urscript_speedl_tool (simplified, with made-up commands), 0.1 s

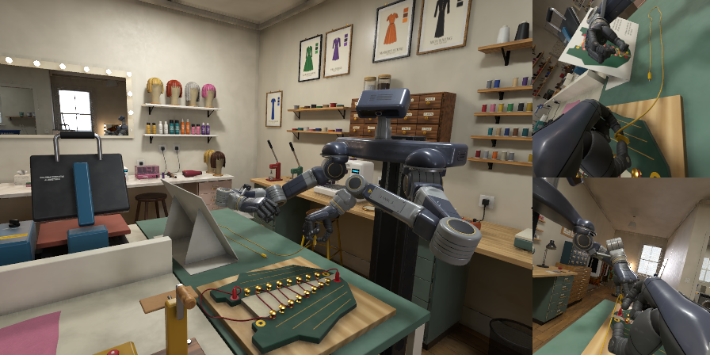R 47 339 1075, 74 66 -14, 45 -64 -63, 11, tips 18 29 106, 17 66 108, 6 44 74, -10 40 66, -21 39 59. L 171 375 937, -12 98 -17, 95 6 -29, 0, tips 17 -36 106, 19 -56 108, 7 -45 62, -10 -43 56, -22 -42 50. Base. Camera 1380, 0 17 99, 100 -3 0

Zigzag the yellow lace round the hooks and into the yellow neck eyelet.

right: speedl(in_tool([-0.028, -0.050, 0.028, 0.83, -0.25, -0.89]), a=5)
right: rq_move(225)
right: set_thumb([0.000, 0.000, 0.000])
right: set_index([0.000, 0.000, 0.000])
right: set_middle([0.000, 0.000, 0.000])
right: set_ring([0.000, 0.000, 0.000])
right: set_little([0.000, 0.000, 0.000])
left: speedl(in_tool([-0.066, 0.117, 0.103, -0.03, 0.49, -0.34]), a=5)
left: rq_move(255)
left: set_thumb([0.000, 0.000, 0.000])
left: set_index([0.000, 0.000, 0.000])
left: set_middle([0.000, 0.000, 0.000])
left: set_ring([0.000, 0.000, 0.000])
left: set_little([0.000, 0.000, 0.000])
set_base([0.000, 0.000, 0.00])
